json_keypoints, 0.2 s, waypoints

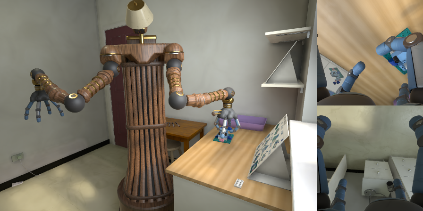R 230 -702 286, 0 0 -100, 98 17 0, 195, tips 0 -110 179, 109 0 179, 0 109 179, -109 0 179. L 324 569 113, -1 0 -100, -59 -81 0, 40, tips 0 30 162, 143 0 160, 0 -30 163, -142 0 161. Base. Camera 1487 -11 566, -98 8 -20, 9 100 -4
{"right": {"points": [230.2, -701.5, 405.9, 124.0, -720.2, 286.0, 336.1, -682.8, 285.8], "thumb": [0.0, -109.6, 178.9], "index": [109.4, 0.0, 179.0], "middle": [0.0, 109.4, 179.0], "ring": [-109.4, 0.0, 179.0]}, "left": {"points": [324.8, 568.8, 232.5, 306.0, 544.4, 112.7, 341.6, 593.2, 112.4], "thumb": [0.0, 30.2, 162.5], "index": [143.1, 0.0, 160.2], "middle": [0.0, -29.8, 162.5], "ring": [-141.8, 0.0, 161.4]}, "base": [0.0, 0.0, 0.000]}

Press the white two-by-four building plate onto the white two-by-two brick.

{"right": {"points": [230.1, -701.5, 406.2, 124.0, -720.2, 286.2, 336.1, -682.8, 286.2]}, "left": {"points": [382.2, 553.3, 232.5, 364.7, 528.9, 112.4, 400.6, 577.9, 112.6], "thumb": [0.0, 28.9, 162.0], "index": [147.2, 0.0, 157.1], "middle": [0.0, -29.2, 161.8], "ring": [-145.7, 0.0, 158.4]}, "base": [0.2, 0.0, -0.001]}
